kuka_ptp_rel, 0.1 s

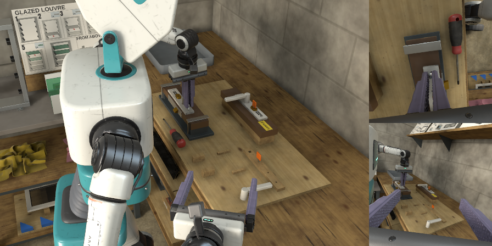R joints -23 34 66 125 -41 93 -49, 266 -304 311, 42 90 -7, 91 -42 5, 128. L joints 105 82 -103 132 88 -92 151, 330 348 116, 5 7 -100, -98 -19 -6, 8. Torso joints 356. Base. Camera 48 -974 933, 16 81 -56, 98 -19 0

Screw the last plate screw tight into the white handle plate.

L: PTP_REL {A1 -0.10, A2 -0.38, A3 0.06, A4 -1.04, A5 0.99, A6 -0.16, A7 -0.68}
L: GRIP(0.0)
